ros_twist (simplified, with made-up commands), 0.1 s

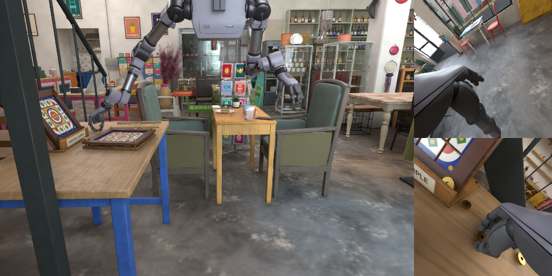R 36 -718 796, 0 0 -100, 9 -100 0, 20, tips 15 30 124, 22 65 125, 5 65 126, -11 40 62, -27 37 57. L 280 320 983, 0 0 -100, -86 -50 0, 96, tips 15 12 123, 26 -105 124, 5 -106 125, -16 -106 122, -40 -102 103. Base. Camera 1579 -94 1162, -96 2 -27, 2 100 -1

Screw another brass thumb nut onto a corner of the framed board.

right_twist: {linear: {x: 0.017, y: 0.009, z: 0.071}, angular: {x: 0.00, y: 0.00, z: 0.00}}
right_gripper: {position: 0.005}
right_thumb: {thumb_x: 0.000, thumb_y: 0.000, thumb_z: 0.000}
right_index: {index_x: 0.000, index_y: 0.000, index_z: 0.000}
right_middle: {middle_x: 0.000, middle_y: 0.000, middle_z: 0.000}
right_ring: {ring_x: 0.000, ring_y: 0.000, ring_z: -0.014}
right_little: {little_x: 0.000, little_y: 0.000, little_z: -0.012}
left_twist: {linear: {x: 0.000, y: 0.000, z: 0.000}, angular: {x: 0.00, y: 0.00, z: 0.00}}
left_gripper: {position: 0.096}
left_thumb: {thumb_x: 0.000, thumb_y: 0.000, thumb_z: 0.000}
left_index: {index_x: 0.000, index_y: 0.000, index_z: 0.000}
left_middle: {middle_x: 0.000, middle_y: 0.000, middle_z: 0.000}
left_ring: {ring_x: 0.000, ring_y: 0.000, ring_z: 0.000}
left_little: {little_x: 0.000, little_y: 0.000, little_z: 0.000}
cmd_vel: {linear: {x: 0.000, y: 0.000}, angular: {z: 0.00}}
